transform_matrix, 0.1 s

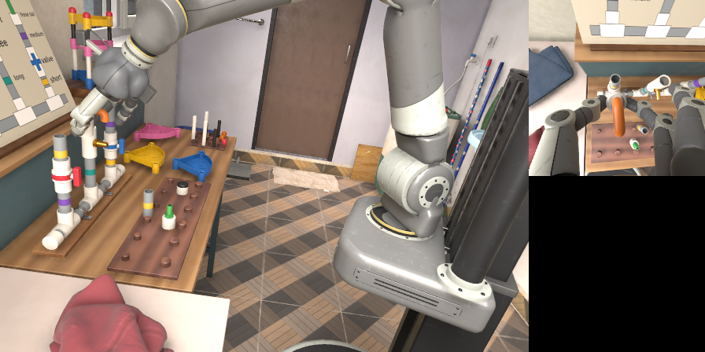R 691 245 274, 56 12 -82, 28 -96 4, 26, tips 0 -27 175, 30 95 176, 0 22 177, -30 95 176. Base. Camera 122 792 544, 29 -86 -42, -91 -38 15
matrix: 0.783 0.276 0.557 0.691 0.250 -0.960 0.125 0.245 0.570 0.041 -0.821 0.274; gripper: 0.026; thumb: 0.000 -0.027 0.175; index: 0.030 0.095 0.176; middle: 0.000 0.022 0.177; ring: -0.030 0.095 0.176
base: 0.000 0.000 0.000

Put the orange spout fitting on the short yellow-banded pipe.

matrix: 0.780 0.276 0.562 0.694 0.249 -0.960 0.127 0.247 0.574 0.041 -0.818 0.278; gripper: 0.011; thumb: 0.000 -0.001 0.164; middle: 0.000 -0.017 0.157
